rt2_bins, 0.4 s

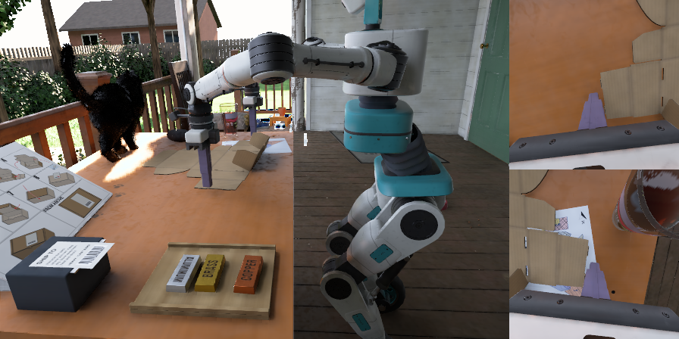R 526 -289 31, 0 0 -100, 2 -100 0, 0. L 515 283 32, 0 0 -100, 2 -100 0, 0. Base. Camera 127 1146 413, 25 -90 -35, -97 -25 -5

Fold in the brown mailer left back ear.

0 127 133 117 128 128 128 255 124 123 117 128 128 128 255 128 128 128
